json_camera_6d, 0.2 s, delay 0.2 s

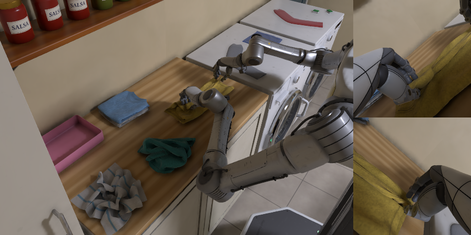R 221 -205 1537, -18 61 77, -81 -53 24, 16, tips 16 35 134, 25 67 135, 7 67 135, -11 67 131. L 62 -62 1376, -20 47 86, 50 80 -33, 20, tips 16 -32 134, 25 -68 135, 7 -69 135, -11 -69 131. Base. Camera 915, 0 -75 -67
{"right": {"position": [0.221, -0.205, 1.537], "rotation": [-0.555, 0.583, -0.593, -0.812, -0.533, 0.237], "gripper": 0.016, "thumb": [0.016, 0.035, 0.134], "index": [0.025, 0.067, 0.135], "middle": [0.007, 0.067, 0.135], "ring": [-0.011, 0.067, 0.131]}, "left": {"position": [0.062, -0.062, 1.376], "rotation": [0.845, -0.359, 0.396, 0.495, 0.804, -0.328], "gripper": 0.020, "thumb": [0.016, -0.032, 0.134], "index": [0.025, -0.068, 0.135], "middle": [0.007, -0.069, 0.135], "ring": [-0.011, -0.069, 0.131]}, "base": [0.000, 0.000, 0.000]}

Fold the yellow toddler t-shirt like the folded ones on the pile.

{"right": {"position": [0.227, -0.211, 1.527], "rotation": [-0.520, 0.573, -0.633, -0.844, -0.457, 0.280], "gripper": 0.025, "thumb": [0.015, 0.029, 0.134], "index": [0.025, 0.073, 0.135], "middle": [0.007, 0.072, 0.136], "ring": [-0.011, 0.074, 0.131]}, "left": {"position": [0.076, -0.054, 1.371], "rotation": [0.822, -0.379, 0.425, 0.562, 0.660, -0.499], "gripper": 0.029, "thumb": [0.014, -0.027, 0.134], "index": [0.025, -0.074, 0.135], "middle": [0.007, -0.074, 0.135], "ring": [-0.011, -0.074, 0.131]}, "base": [0.000, 0.000, 0.000]}
